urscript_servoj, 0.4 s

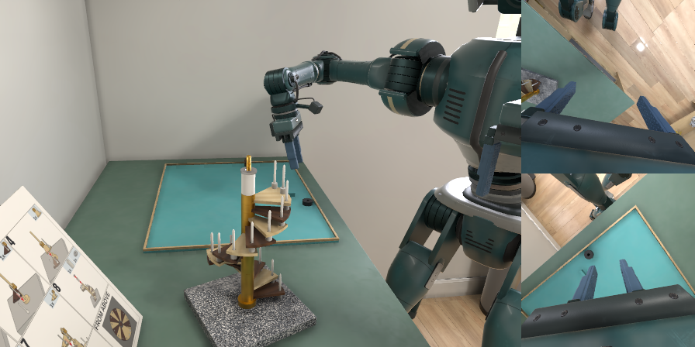R joints 103 103 -105 127 -79 92 -100, 256 -384 157, -14 22 -97, 83 56 1, 41. L joints 98 47 -75 116 -76 106 -107, 379 174 292, 0 0 -100, 0 100 0, 110. Torso joints 362. Base. Camera 936 307 504, -59 -72 -37, -78 62 2
servoj([1.7941, 1.7905, -1.8331, 2.2103, -1.3754, 1.6015, -1.7367]) # right
rq_move(159) # right
servoj([1.7046, 0.8156, -1.3029, 2.0325, -1.3188, 1.8515, -1.8750]) # left
rq_move(0) # left
set_torso([0.362])
set_base([0.000, 0.000, 0.0000])

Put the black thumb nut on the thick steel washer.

servoj([1.7464, 1.9563, -1.9276, 2.2289, -1.5099, 1.5817, -2.0615]) # right
servoj([1.7007, 0.8165, -1.3054, 2.0354, -1.3233, 1.8482, -1.8749]) # left
set_torso([0.363])
set_base([0.000, 0.000, 0.0001])
